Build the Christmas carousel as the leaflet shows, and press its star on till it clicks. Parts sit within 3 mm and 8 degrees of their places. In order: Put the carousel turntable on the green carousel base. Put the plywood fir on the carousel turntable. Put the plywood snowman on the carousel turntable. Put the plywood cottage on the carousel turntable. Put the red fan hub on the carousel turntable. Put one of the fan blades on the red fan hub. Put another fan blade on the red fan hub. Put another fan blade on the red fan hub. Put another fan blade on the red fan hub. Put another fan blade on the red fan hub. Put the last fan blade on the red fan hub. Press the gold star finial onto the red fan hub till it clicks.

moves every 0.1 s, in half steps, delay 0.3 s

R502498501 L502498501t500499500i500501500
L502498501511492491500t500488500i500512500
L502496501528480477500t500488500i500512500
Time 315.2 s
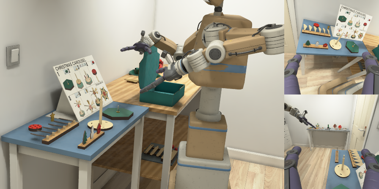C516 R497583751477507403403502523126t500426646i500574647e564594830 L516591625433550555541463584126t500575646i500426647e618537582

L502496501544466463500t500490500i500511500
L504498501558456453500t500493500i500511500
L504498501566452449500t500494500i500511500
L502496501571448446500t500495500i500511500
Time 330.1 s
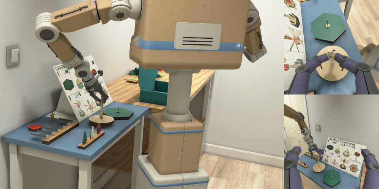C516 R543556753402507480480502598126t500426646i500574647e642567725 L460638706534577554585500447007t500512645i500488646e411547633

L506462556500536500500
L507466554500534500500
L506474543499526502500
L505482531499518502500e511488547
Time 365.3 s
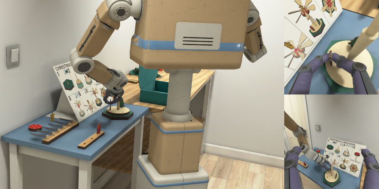C516 R543556754402507480480502598126t500426646i500574647e642567725 L469651739478571567596504526000t500506645i500492646e443581653

hold
hold
hold
hold
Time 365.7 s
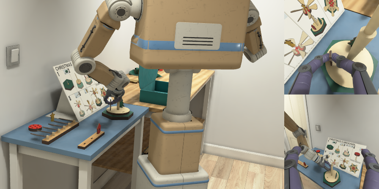C516 R543556754402507480480502598126t500426646i500574647e642567725 L469651739477571567596505528000t500506645i500492646e444581653

hold
hold
hold
Lt500479488i500535477
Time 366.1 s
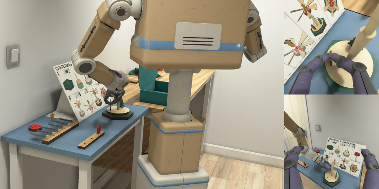C516 R543556754402507480480502598126t500426646i500574647e642567725 L469651739477570567596505528000t500506645i500492646e444581653

Lt500490496i500517492
Lt500501500i500499500
Lt500502500i500498500
Lt500504500i500496500
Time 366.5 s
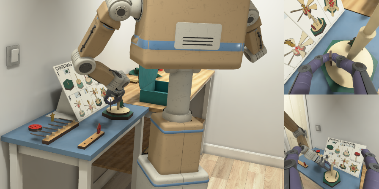C516 R543556754402507480480502598126t500426646i500574647e642567725 L469651739477570567596505528000t500506645i500492646e444581653

Lt500510500i500491500
Lt500510500i500491500
Li500494500
L501496498t500502500i500498500
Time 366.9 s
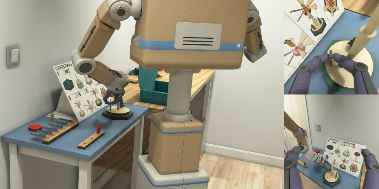C516 R543556754402507480480502598126t500426646i500574647e642567725 L469651739477571567596505528005t500510646i500489647e444581653

hold
hold
L503484490
L506468479
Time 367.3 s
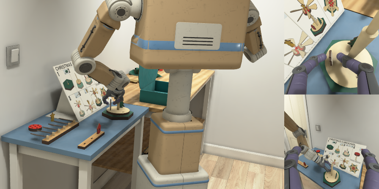C516 R543556754402507480480502598126t500426646i500574647e642567725 L469651739477571567596505528021t500519646i500481647e444581653

L506460460500502500500
L505460443500506500500
L496474424500512500500e454476465
L489492405500520500500e446470450
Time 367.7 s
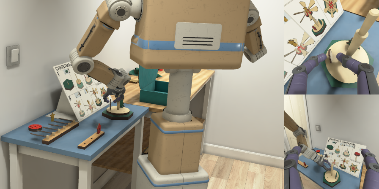C516 R543556754402507480480502598126t500426646i500574647e642567725 L470647737477571567596504528020t500518646i500481647e443581652

L486504395501524498500e446466436
L482508392501526498500e450462431
L484506395501524498500e455460434
L486506395501524498500e462456438
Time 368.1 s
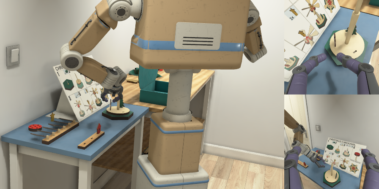C516 R543556754402507480480502598126t500426646i500574647e642567725 L469643719485571569599504517020t500518646i500481647e433576644

L485508397501526498500
L485508397501526498500
L484510393501526498500
L484510393501524498500
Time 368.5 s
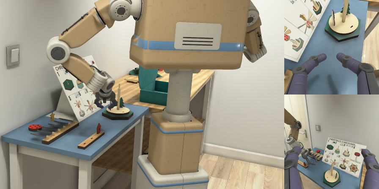C516 R543556753402507480480502598126t500426646i500574647e642567725 L466645697499571571600503498020t500518646i500481647e423567630

L485510397499524498500
L487510406499524498500
L493518433501518498500
L499530468500510500500
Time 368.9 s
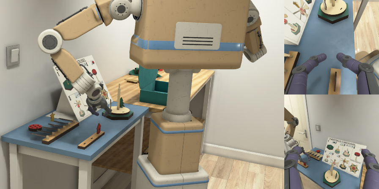C516 R543556753402507480480502598126t500426646i500574647e642567725 L462647674514571569598501479020t500518646i500481647e418558618

L503536497500506500500e511528514
L505532510e511528518
L505520510
L503506503
